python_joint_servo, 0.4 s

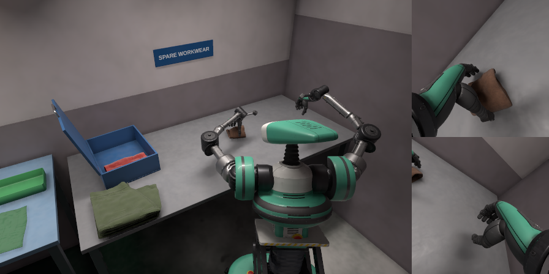R joints 128 43 -83 78 -95 68 -161, 708 -184 203, 13 5 -99, 94 31 14, 43, tips 15 18 124, 21 76 125, 4 76 125, -12 76 122, -28 78 109. L joints 114 35 -89 72 60 -72 58, 752 206 36, 3 2 -100, -96 -28 -3, 96, tips 15 16 120, 21 -111 121, 4 -112 122, -13 -113 118, -28 -110 98. Torso joints 91. Base. Camera -803 288 1003, 83 7 -55, 5 -100 -4
right.servo_j([2.242, 0.756, -1.455, 1.359, -1.650, 1.195, -2.811])
right.gripper.move(0.043)
right.move_thumb(0.015, 0.018, 0.124)
right.move_index(0.021, 0.076, 0.125)
right.move_middle(0.004, 0.076, 0.125)
right.move_ring(-0.012, 0.076, 0.122)
right.move_little(-0.028, 0.078, 0.109)
left.servo_j([1.996, 0.605, -1.551, 1.259, 1.039, -1.263, 1.011])
left.gripper.move(0.096)
left.move_thumb(0.015, 0.016, 0.120)
left.move_index(0.021, -0.111, 0.121)
left.move_middle(0.004, -0.112, 0.122)
left.move_ring(-0.013, -0.113, 0.118)
left.move_little(-0.028, -0.110, 0.098)
torso.move(0.091)
base.move(0.000, 0.000, 0.000)

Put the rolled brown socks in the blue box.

right.move_middle(0.004, 0.077, 0.125)
right.move_ring(-0.013, 0.076, 0.121)
right.move_little(-0.028, 0.077, 0.109)
left.servo_j([1.975, 0.603, -1.549, 1.252, 1.036, -1.249, 1.015])
left.move_thumb(0.015, 0.018, 0.119)
left.move_index(0.021, -0.112, 0.120)
left.move_middle(0.004, -0.112, 0.121)
base.move(0.000, 0.000, -0.001)
